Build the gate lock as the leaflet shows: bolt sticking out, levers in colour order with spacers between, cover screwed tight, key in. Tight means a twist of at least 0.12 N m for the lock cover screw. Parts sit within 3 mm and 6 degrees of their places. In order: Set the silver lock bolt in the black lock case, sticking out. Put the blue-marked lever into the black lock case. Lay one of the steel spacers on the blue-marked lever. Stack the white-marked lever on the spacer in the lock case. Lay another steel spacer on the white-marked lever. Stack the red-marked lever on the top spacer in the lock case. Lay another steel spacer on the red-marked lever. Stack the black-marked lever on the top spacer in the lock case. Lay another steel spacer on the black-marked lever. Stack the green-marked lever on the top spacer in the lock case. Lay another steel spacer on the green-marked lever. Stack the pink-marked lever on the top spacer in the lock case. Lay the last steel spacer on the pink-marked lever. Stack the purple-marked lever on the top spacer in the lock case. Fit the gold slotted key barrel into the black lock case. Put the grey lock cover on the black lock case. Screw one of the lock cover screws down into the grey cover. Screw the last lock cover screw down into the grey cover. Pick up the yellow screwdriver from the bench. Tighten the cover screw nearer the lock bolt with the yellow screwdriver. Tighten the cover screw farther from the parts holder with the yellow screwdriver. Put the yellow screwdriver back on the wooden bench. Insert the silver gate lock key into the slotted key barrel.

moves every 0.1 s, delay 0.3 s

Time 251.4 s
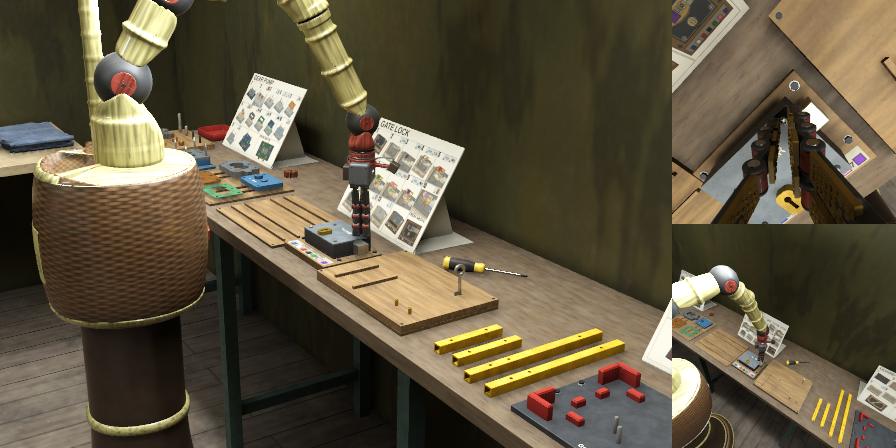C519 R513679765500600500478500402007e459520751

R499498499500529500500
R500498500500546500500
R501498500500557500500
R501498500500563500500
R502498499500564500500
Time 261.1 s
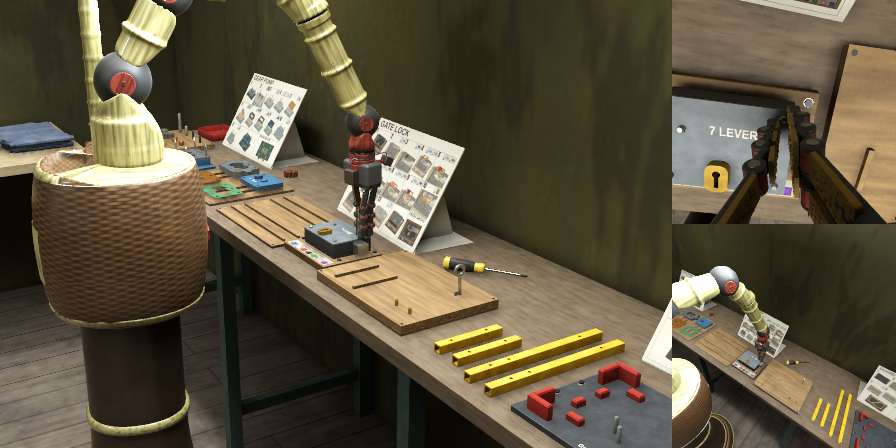C519 R513679763500600500565500424008e459520750

R499498499500486500500
R500497498500472500500
R501497497500455500500
R503497497500444500500
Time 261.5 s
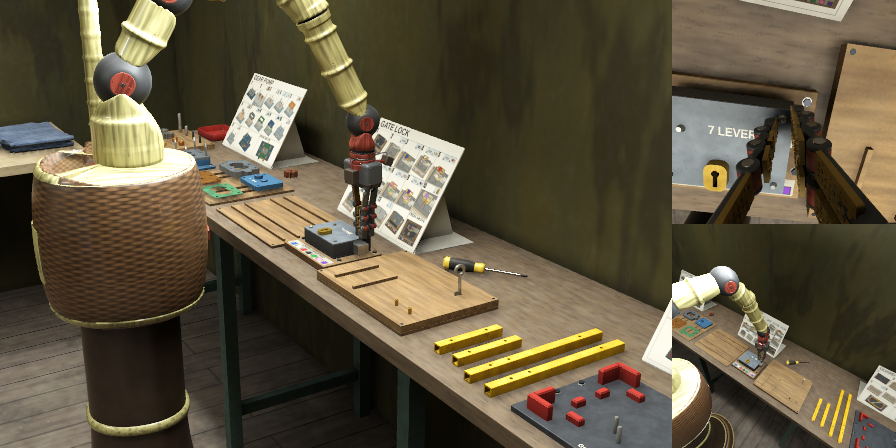C519 R513679763501600500566500425015e459520750

R503498498500438500500
R503498499500437500500
R503498500500437500500
R503498501500437500500
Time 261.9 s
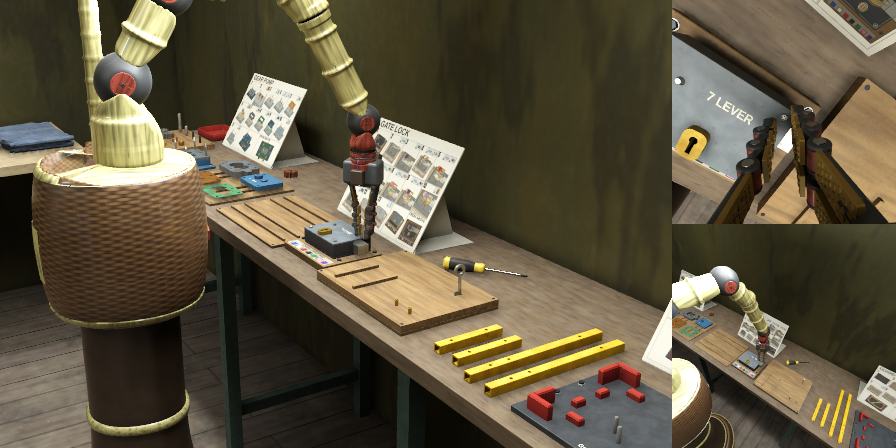C519 R514679762500600500595500470016e459520750

R502498502500436500500
R501498502500436500500
R501498502500437500500
R500499503500437500500
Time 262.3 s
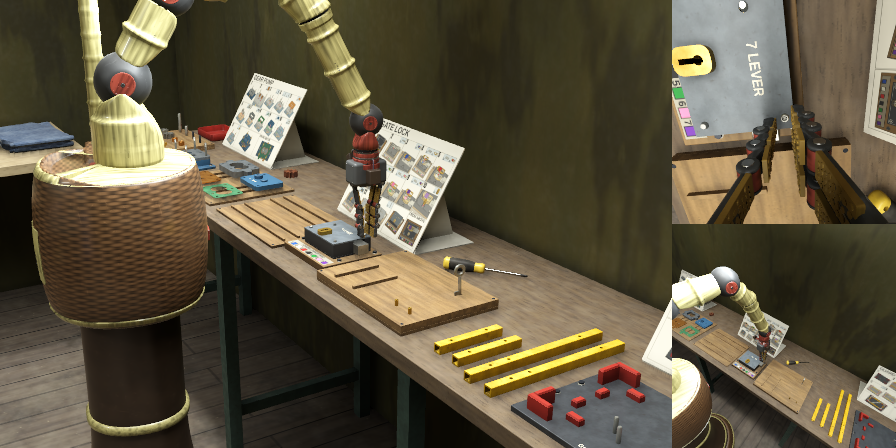C519 R516679763500600500577500563016e460521750

R499499503500437500500
R498499503500437500500
R497498503500437500500
R497498502500436500500
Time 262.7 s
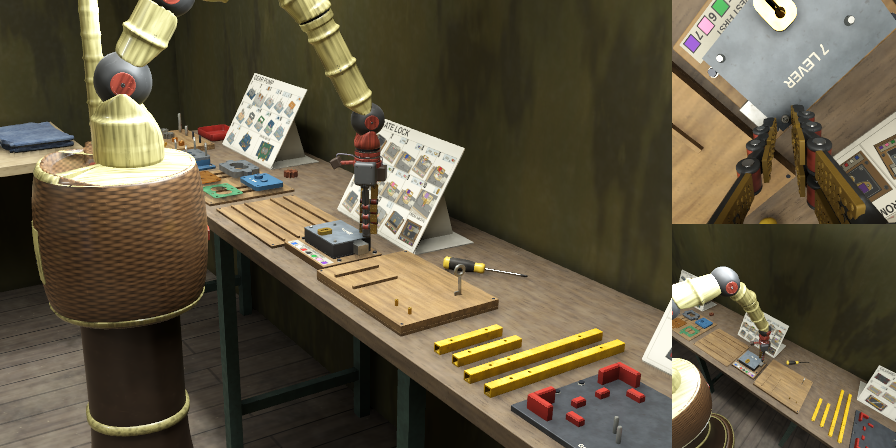C519 R516679764500600500500500600016e460521751

R496499501500436500500
R496499501500437500500
R495498500500437500500
R496498499500437500500
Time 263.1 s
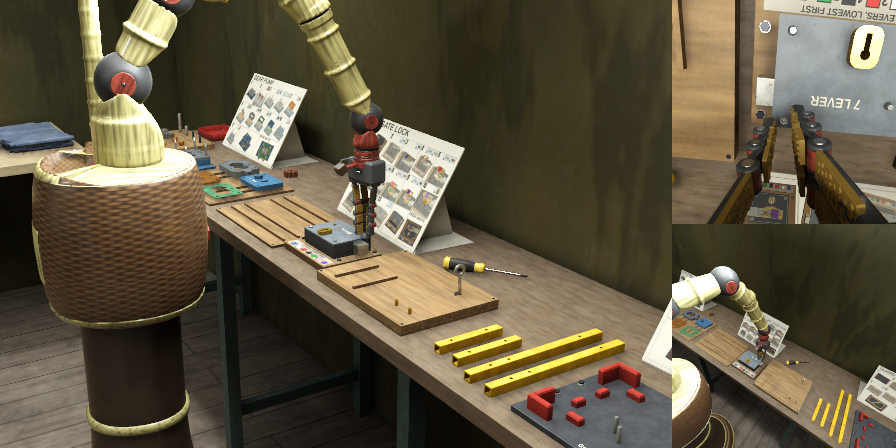C519 R516679765500600500422500563016e460521752

R496498498500437500500
R496498498500437500500
R496498497500437500500
R497499496500438500500
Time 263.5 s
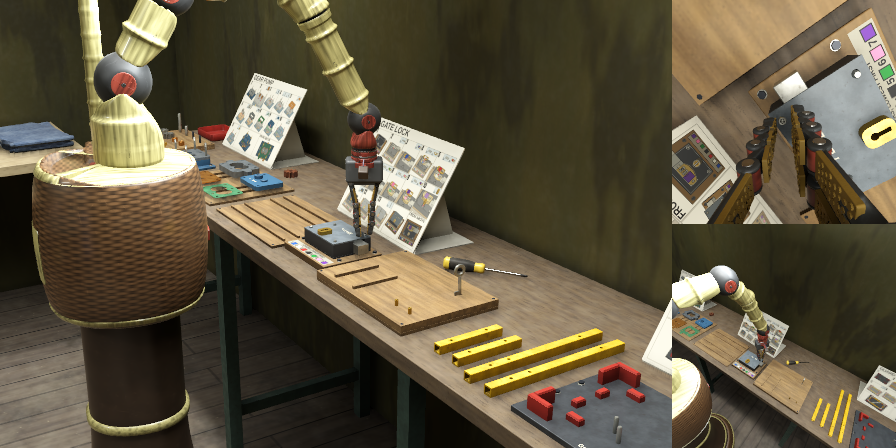C519 R514679766500600500402500480016e459520752

R498499496500447500500
R498500497500460500484
R499500498500478500500
R499501499
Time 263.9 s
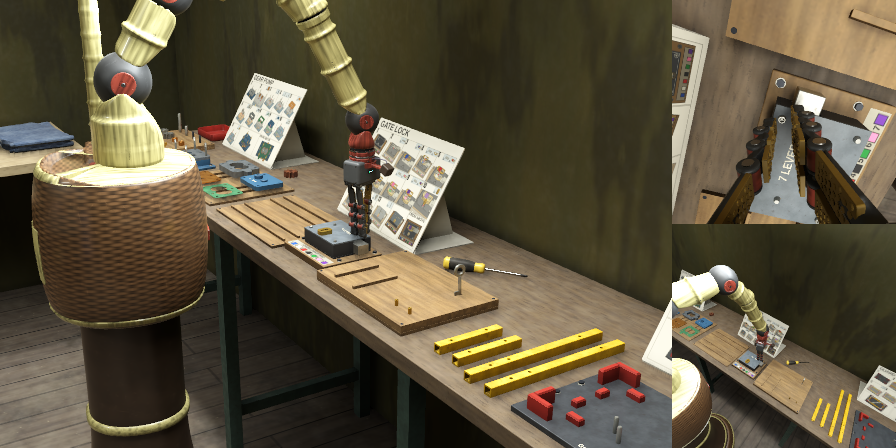C519 R513679765500600500452500412016e459520751

R499500499500499500500
hold
hold
hold
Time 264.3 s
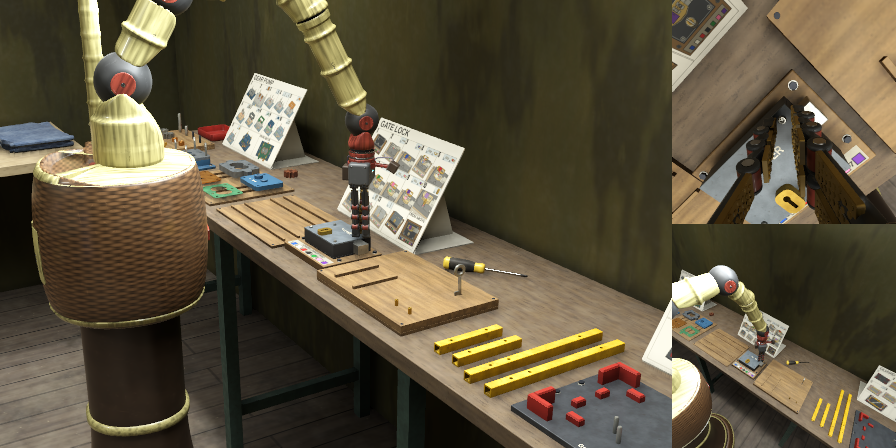C519 R513679764500600500478500402016e459520751

hold
hold
R499499498500514500500
R499499499500529500500
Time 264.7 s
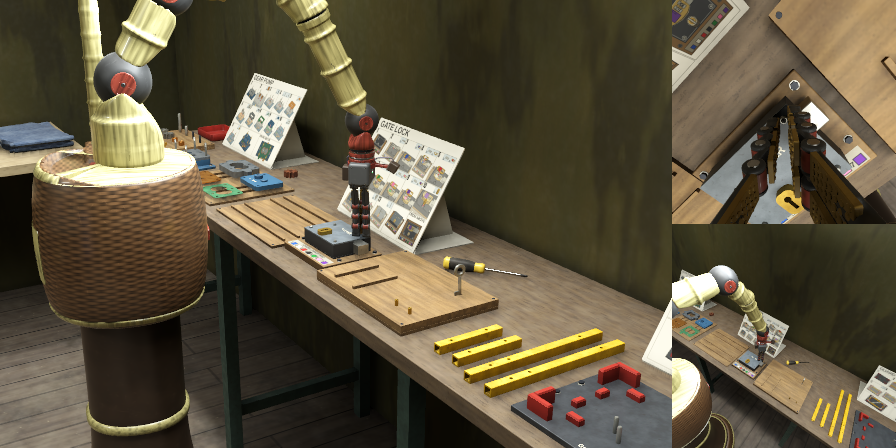C519 R513679765500600500478500402008e459520751

R500499500500546500500
R501499500500557500500
R501499500500563500500
R502499499500564500500
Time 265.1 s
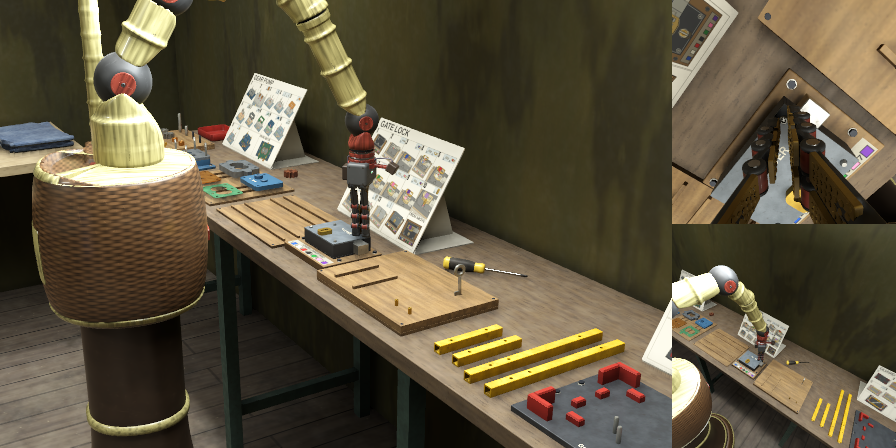C519 R513679765500600500455500411007e459520752

R502499499500564500500
R502499498500565500500
R502499497500565500500
R502499496500565500500
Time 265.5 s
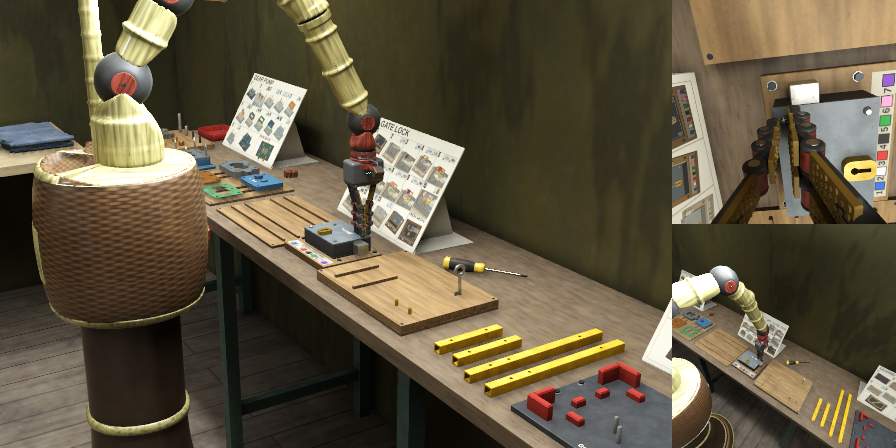C519 R514680766500600500403500476007e460521752

R502499495500564500500
R501499495500564500500
R500499494500565500500
R500499494499565500500
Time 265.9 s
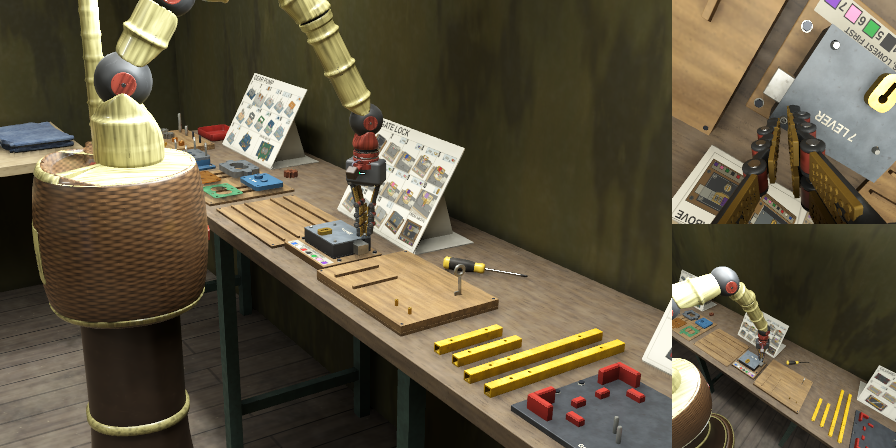C519 R516680766500600500420500560007e460521751

R499499494499564500500
R498499494500564500500
R497499494500565500500
R496499494500565500500
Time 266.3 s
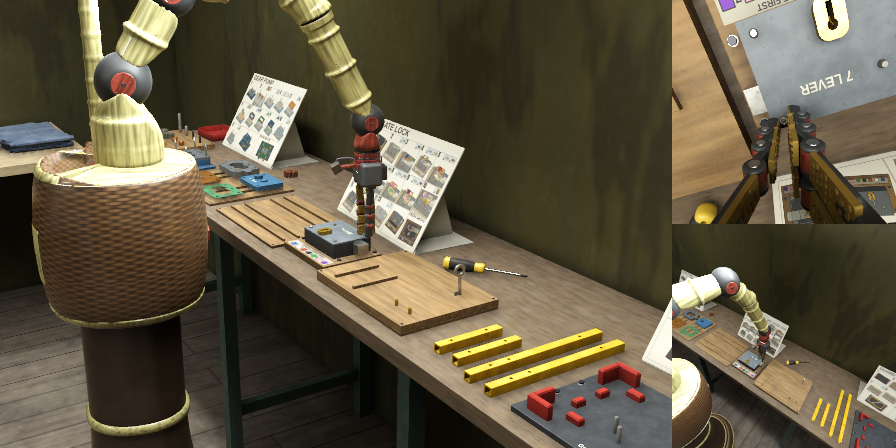C519 R516680765500600500485500599007e460521751

R496499495499564501500
R495499496500564501500
R495499497500565500500
R495499497500565500500
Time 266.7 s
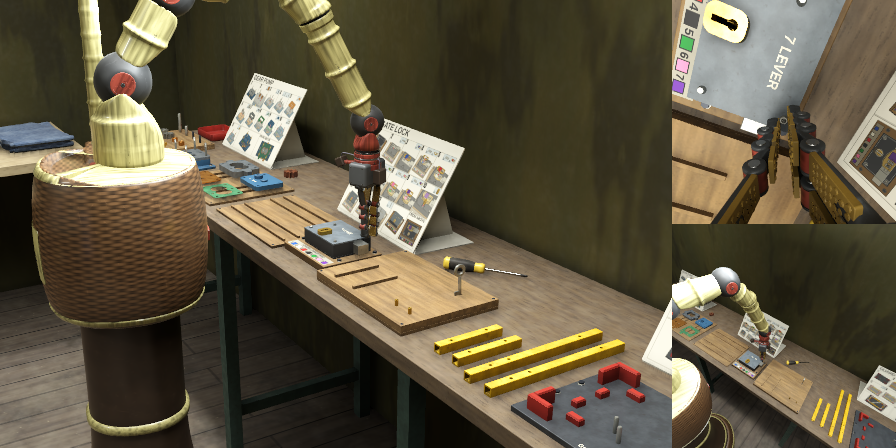C519 R516680763500600500575499566007e460521750

R495499498500564500500
R495499499500562500500
R496499499500553500500
R497499499500540501510
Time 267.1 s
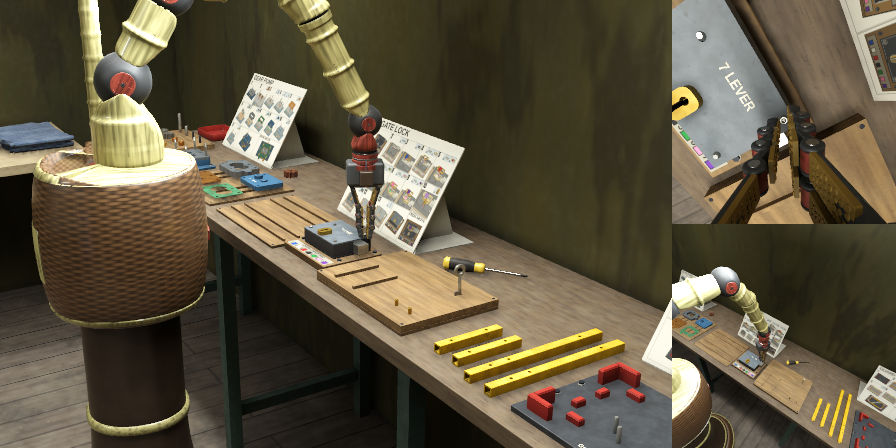C519 R514680763500600500599500484007e460520750

R498499499500523501508
hold
R499499498500502500500
hold
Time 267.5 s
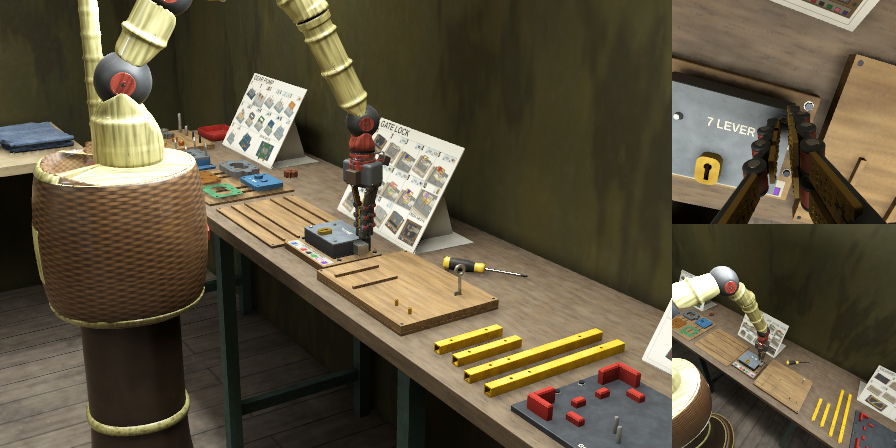C519 R513680763500600500568500426007e459520750

R498500499
hold
hold
R498500499500498500500
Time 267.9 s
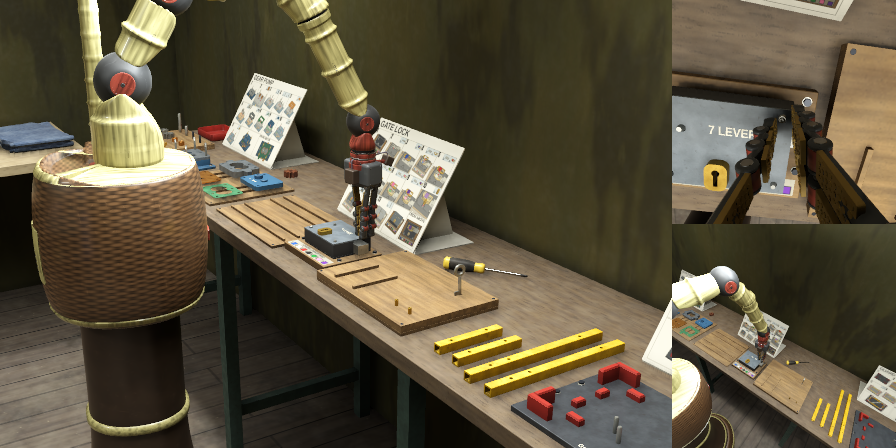C519 R513679763500600500565500424015e459520750

R499498499500486500500
R500497498500472500500
R502497497500455500500
R503497497500444500500
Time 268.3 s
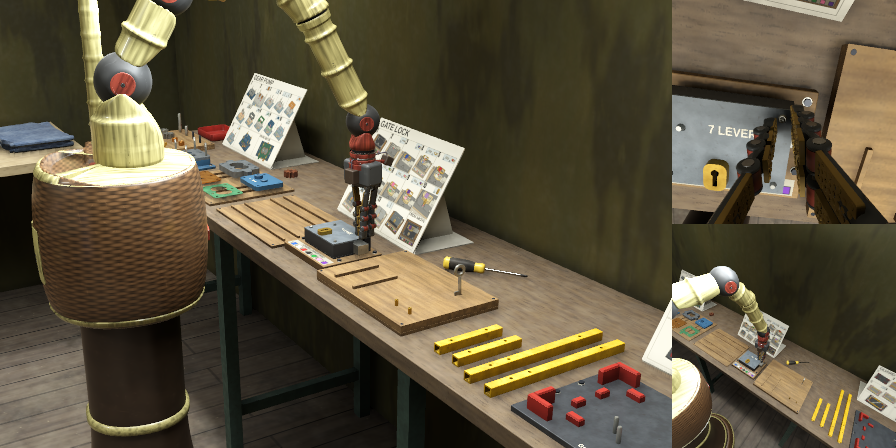C519 R513679763500600500569500428015e459520750

R503498498500438500500
R503498499500437500500
R503498500500437500500
R503498501500437500500
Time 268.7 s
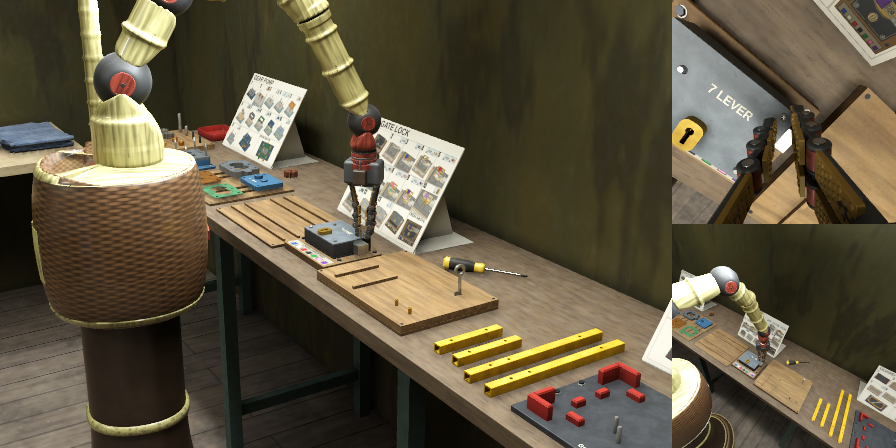C519 R514679762500600500600500492015e459520750

R502498502500437500500
R501498502500437500500
R500498502500436500500
R500499503500436500500
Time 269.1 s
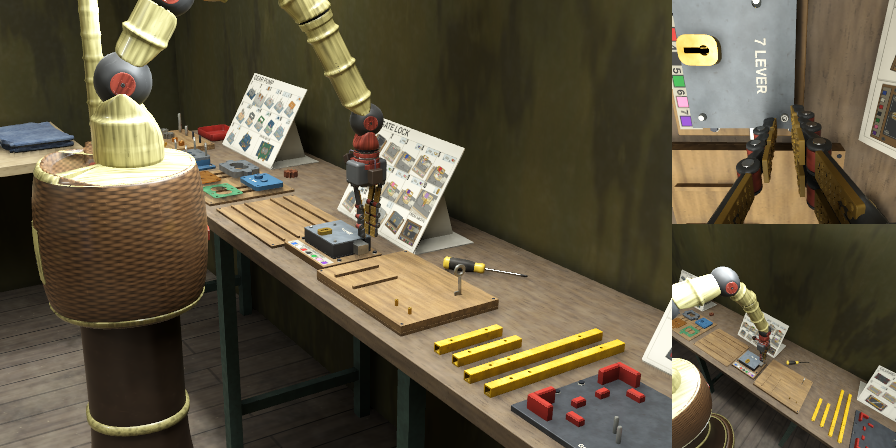C519 R516679763500600500570500572015e460521750

R499499503500437500500
R498499503500437501500
R497498503500437501500
R497498502500437500500
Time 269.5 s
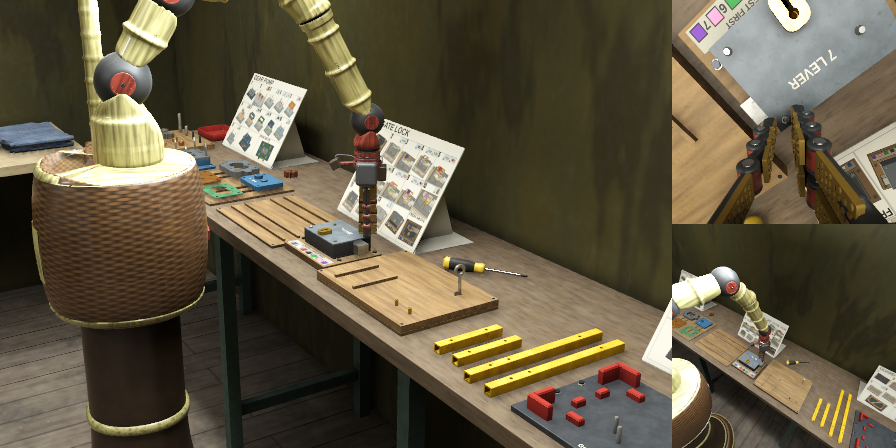C519 R516679764500600500499500600015e460521751

R497498501501437500500
R496499501501436500500
R496499500500436500500
R495499499500437500500
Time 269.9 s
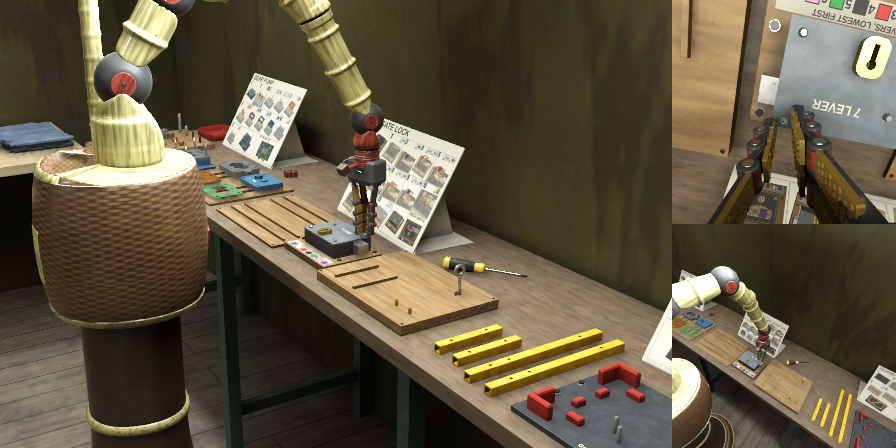C519 R515679765500600500416500554015e460521752

R495498498500437500500
R496498498500437500500
R496498497500437500500
R497498496501439500500
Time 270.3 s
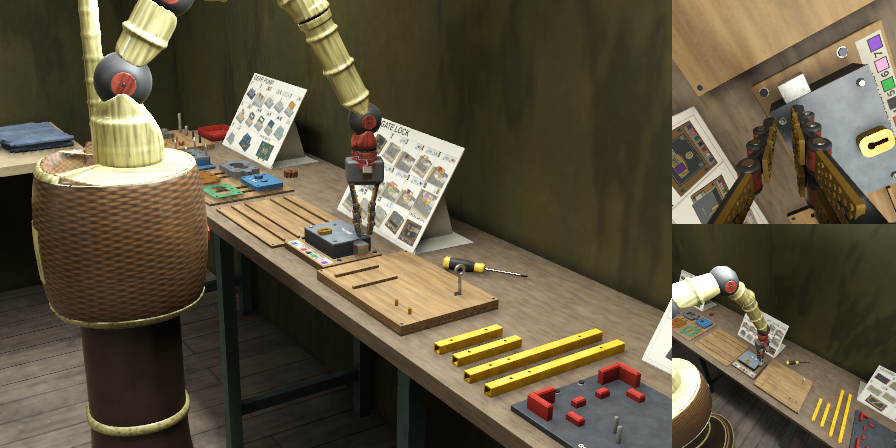C519 R514679766500600500402500480015e459521752

R498499496501448500500
R499500497500460500485
R499501498500477500500
R499501499500491500500
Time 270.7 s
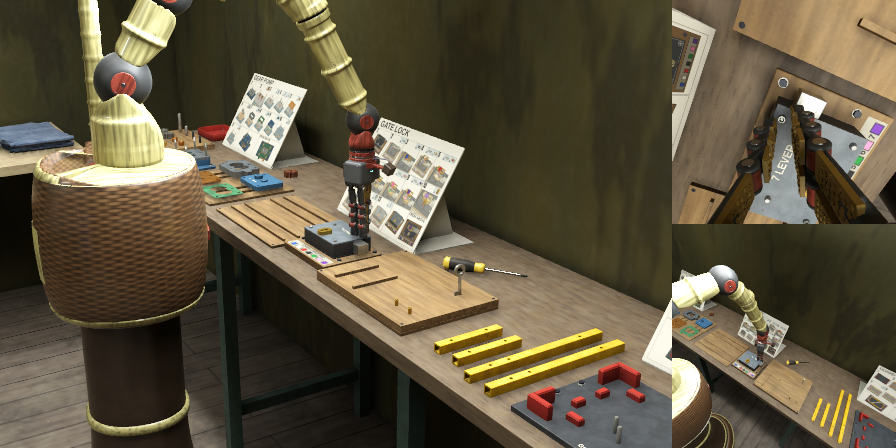C519 R513679765500600500452500412015e459520751

hold
hold
R498500499
hold
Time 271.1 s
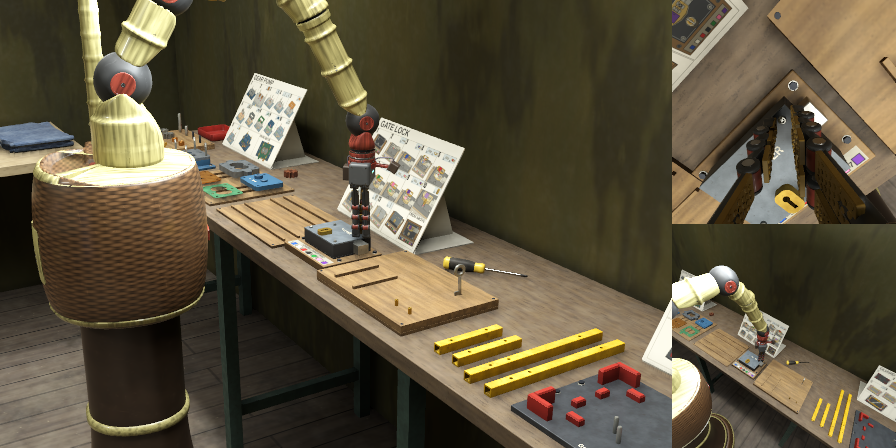C519 R513679764500600500478500402014e459520751

hold
R498499499500514500500
R499499499500529500500
R499499500500546500500
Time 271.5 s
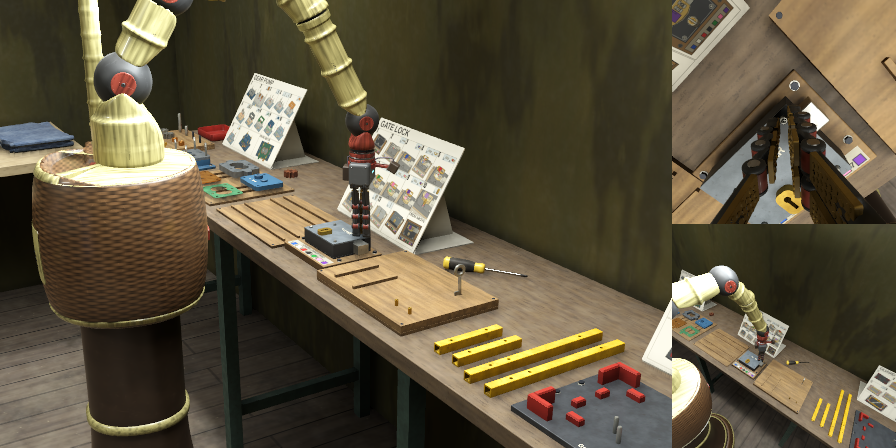C519 R513679765500600500478500402008e459520751

R500499500500557500500
R501499500500563500500
R501499500500565500500
R502499499500565500500
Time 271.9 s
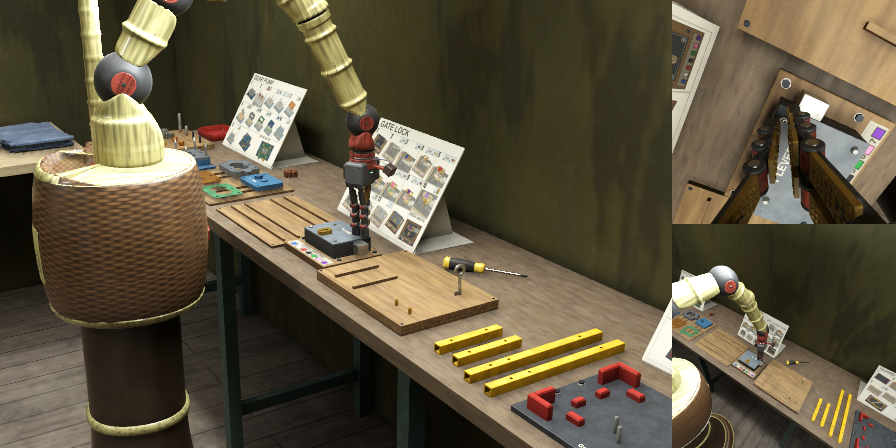C519 R513680766500600500430500428007e459520752

R502499498500565500500
R502499497500565500500
R502499496500565500500
R501499496500565500500
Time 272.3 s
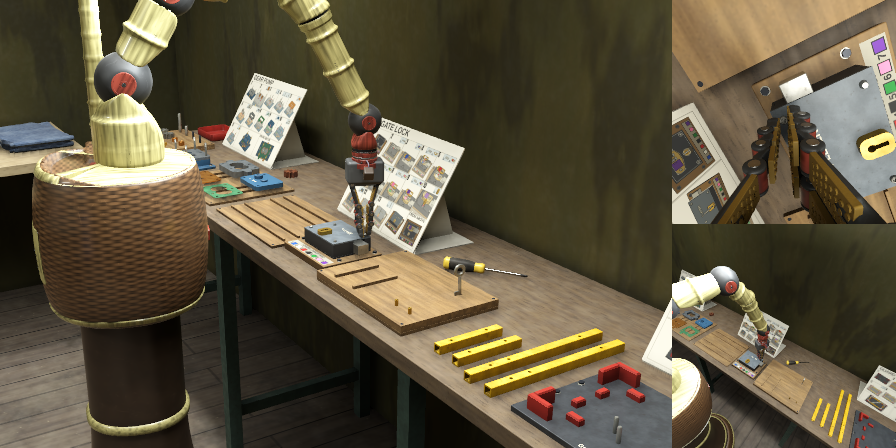C519 R515680766500600500400500509007e460521752

R501499495500564500500
R500499495500564500500
R499499494500565500500
R498499494499565500500
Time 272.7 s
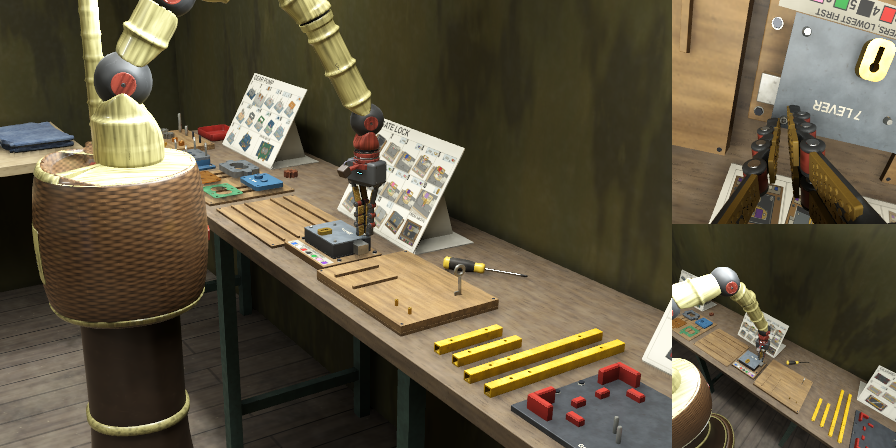C519 R516680765500600500444500583007e460521751

R498499494499565501500
R497499494500564501500
R496499495500565500500
R496499495499565500500
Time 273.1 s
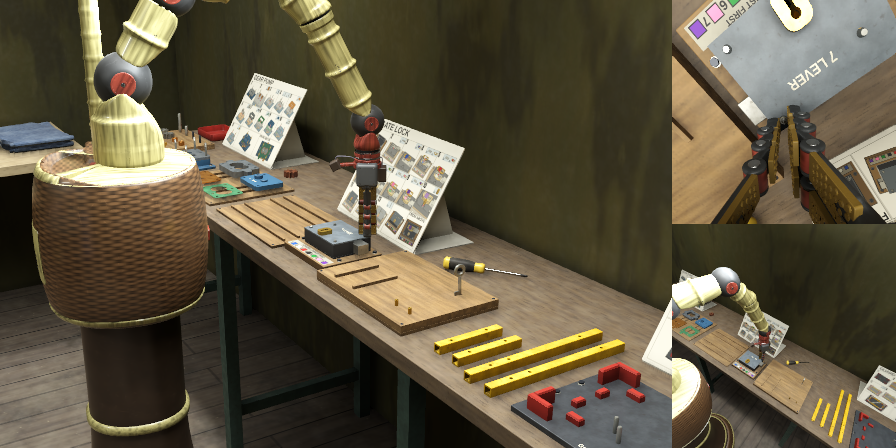C519 R516680764500600500528500596007e460521751

R495499496499564500500
R495499497500564500500
R495499497500565500500
R495499498500565500500
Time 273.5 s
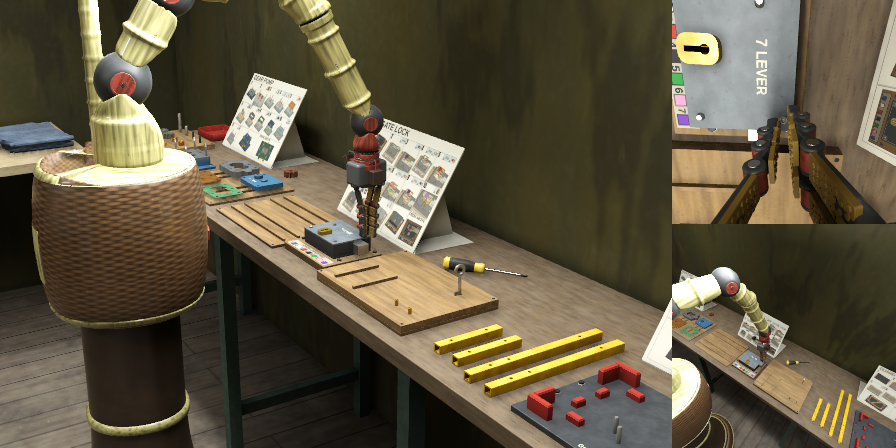C519 R515680763500600500592500539007e460521750

R495499499500562500500
R496499500500552500500
R497499501500540501510
R499499501500523501508
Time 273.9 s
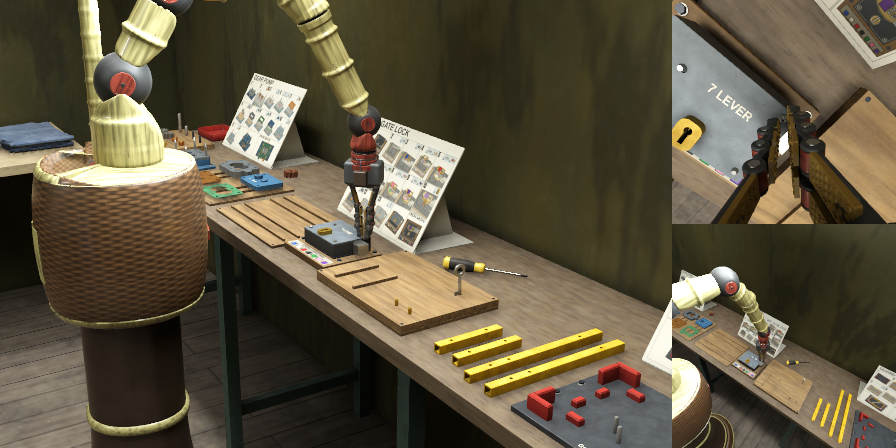C519 R514679762500600500593500462007e460520750

R500499500500509500500
hold
hold
hold
